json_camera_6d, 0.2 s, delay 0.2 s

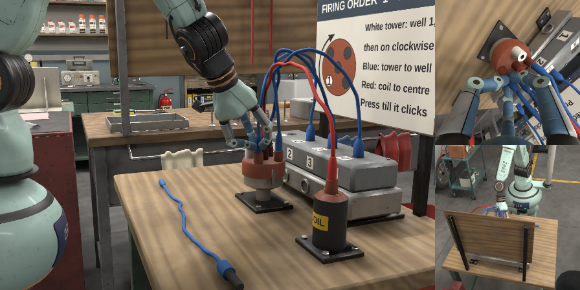R 80 0 887, 43 78 45, 76 -58 28, 6, tips 0 -5 142, 12 6 144, -12 9 144. Base. Camera 326, -1 -98 -21
{"arm": {"position": [0.080, 0.000, 0.887], "rotation": [-0.482, -0.225, 0.847, 0.764, -0.582, 0.281], "gripper": 0.006, "thumb": [0.000, -0.005, 0.142], "index": [0.012, 0.006, 0.144], "middle": [-0.012, 0.009, 0.144]}, "base": [0.000, 0.000, 0.000]}

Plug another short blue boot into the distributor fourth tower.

{"arm": {"position": [0.080, -0.003, 0.889], "rotation": [-0.484, -0.226, 0.845, 0.766, -0.576, 0.285], "gripper": 0.004, "thumb": [0.000, 0.005, 0.135], "index": [-0.011, -0.007, 0.129], "middle": [0.011, -0.006, 0.130]}, "base": [0.000, 0.000, 0.000]}
